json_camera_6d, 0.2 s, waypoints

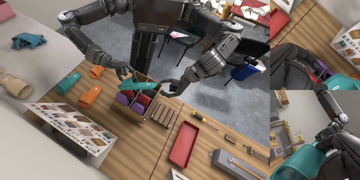R -34 -53 674, 42 87 27, 86 -28 -43, 48, tips 13 11 104, 19 73 105, 5 69 105, -9 36 47, -18 35 42. L 116 -11 591, -84 -7 53, -16 -92 -37, 30, tips 13 -18 105, 20 -61 106, 6 -61 105, -8 -34 55, -18 -33 49. Base. Camera 1690, 11 -51 -86
{"right": {"position": [-0.034, -0.053, 0.674], "rotation": [0.301, -0.413, 0.860, 0.856, -0.281, -0.434], "gripper": 0.048, "thumb": [0.013, 0.011, 0.104], "index": [0.019, 0.073, 0.105], "middle": [0.005, 0.069, 0.105], "ring": [-0.009, 0.036, 0.047], "little": [-0.018, 0.035, 0.042]}, "left": {"position": [0.116, -0.011, 0.591], "rotation": [-0.511, 0.397, -0.763, -0.160, -0.916, -0.369], "gripper": 0.030, "thumb": [0.013, -0.018, 0.105], "index": [0.020, -0.061, 0.106], "middle": [0.006, -0.061, 0.105], "ring": [-0.008, -0.034, 0.055], "little": [-0.018, -0.033, 0.049]}, "base": [0.000, 0.000, 0.000]}

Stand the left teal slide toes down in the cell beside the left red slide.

{"right": {"position": [-0.034, -0.053, 0.674], "rotation": [0.302, -0.413, 0.859, 0.855, -0.281, -0.435], "gripper": 0.033, "thumb": [0.014, 0.023, 0.102], "index": [0.019, 0.065, 0.105], "middle": [0.005, 0.067, 0.105], "ring": [-0.009, 0.036, 0.047], "little": [-0.018, 0.035, 0.042]}, "left": {"position": [0.116, -0.012, 0.592], "rotation": [-0.510, 0.398, -0.762, -0.160, -0.915, -0.370], "gripper": 0.031, "thumb": [0.012, -0.018, 0.105], "index": [0.020, -0.061, 0.106], "middle": [0.006, -0.060, 0.105], "ring": [-0.008, -0.034, 0.055], "little": [-0.018, -0.033, 0.049]}, "base": [-0.047, 0.011, 0.003]}
